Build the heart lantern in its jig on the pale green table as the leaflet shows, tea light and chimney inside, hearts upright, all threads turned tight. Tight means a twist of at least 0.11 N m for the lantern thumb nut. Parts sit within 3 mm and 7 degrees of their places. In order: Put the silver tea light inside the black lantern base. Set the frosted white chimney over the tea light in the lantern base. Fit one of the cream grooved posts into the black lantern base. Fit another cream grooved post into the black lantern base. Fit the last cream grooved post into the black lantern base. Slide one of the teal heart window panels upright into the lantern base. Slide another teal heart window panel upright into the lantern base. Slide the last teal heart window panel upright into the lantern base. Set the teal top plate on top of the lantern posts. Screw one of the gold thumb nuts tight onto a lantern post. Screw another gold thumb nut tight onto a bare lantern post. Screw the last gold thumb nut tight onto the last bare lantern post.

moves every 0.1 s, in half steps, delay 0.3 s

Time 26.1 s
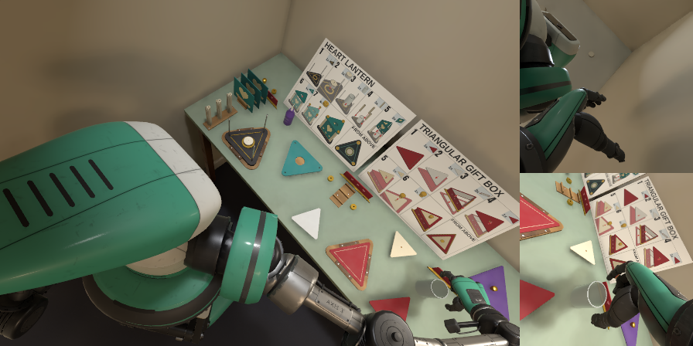C566 R666710247520598499507500600051t515502624i515591625m506544574r490540566l479539559e576649225 L397677336449446567439578515096t515512623i521394624m504394625r487393622l472396602e377688236

hold
R502518504
R502536507
R501544506
R500536500e503524505
R500522500
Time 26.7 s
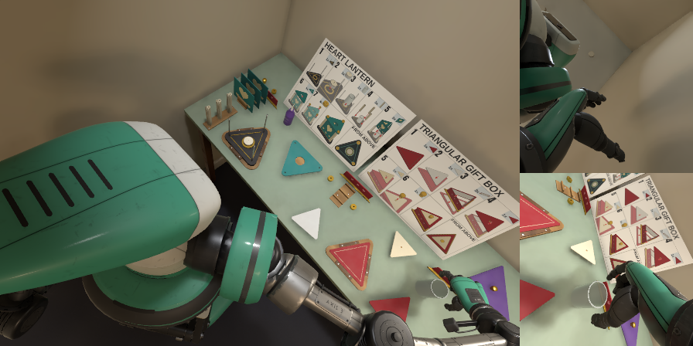C566 R666711247521598498507500600051t515502624i515591625m506544574r490540566l479539559e577650225 L397677336449447567439578515096t515512623i521394624m504394625r487393622l472396602e377688236

hold
hold
Rt500503500i500495500
Rt500509500i500490500
Ri500493500
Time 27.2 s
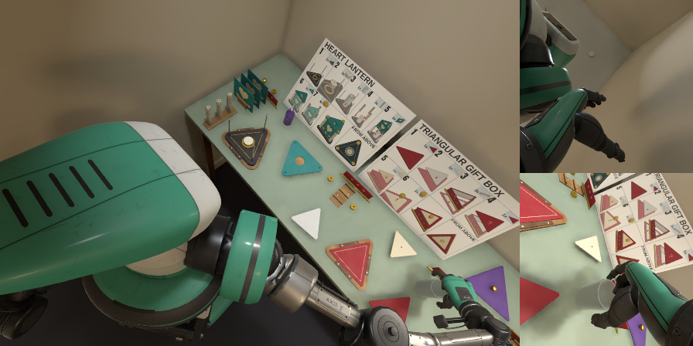C566 R666719248521598498507500600051t515502624i515591625m506544574r490540566l479539559e577654227 L397677336449447567439578515096t515512623i521394624m504394625r487393622l472396602e377688236

Ri500495500r500500499
Rt500501500i500498500r501500500
Rt500504500i500496500r500500501
hold
Ri500499500
Ri500496500r500500499
Rt501506500i501492500m500500498r500500497l500500498
